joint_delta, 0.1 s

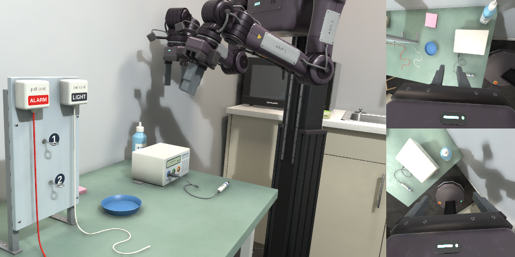R joints 7 -9 -19 104 -15 -114 34, 441 -50 1069, 0 0 -100, 0 -100 0, 110. L joints 3 1 -7 111 11 -95 -60, 511 196 1074, 32 -3 -95, -79 -57 -25, 30. Torso joints 945. Camera 914 991 1140, -46 -87 -19, -89 46 7

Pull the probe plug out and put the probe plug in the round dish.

R500500500501500498499500 L501501499500501498500500 T497
